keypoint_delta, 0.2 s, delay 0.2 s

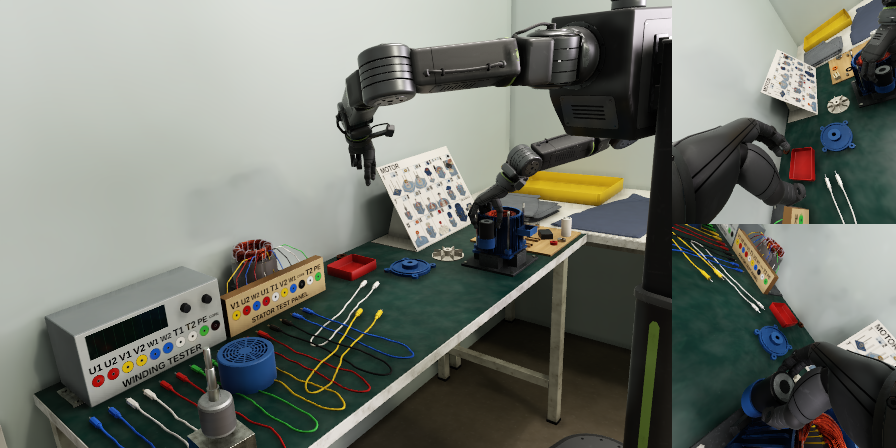R 384 484 1459, 1 100 0, -94 1 35, 44, tips 13 11 105, 20 68 105, 5 67 105, -9 36 47, -18 35 43. L 60 305 1357, 0 100 0, -15 0 -99, 44, tips 13 -11 105, 20 -68 105, 5 -68 105, -8 -34 55, -18 -33 50. Base. Camera 627, -2 29 96, 100 8 0

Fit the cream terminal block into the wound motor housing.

R500492500506500497494500502t499496500i500503500m500503500r500499504l501499506 L500500500501500504499500495t500500500m501501500r500500500l500500499
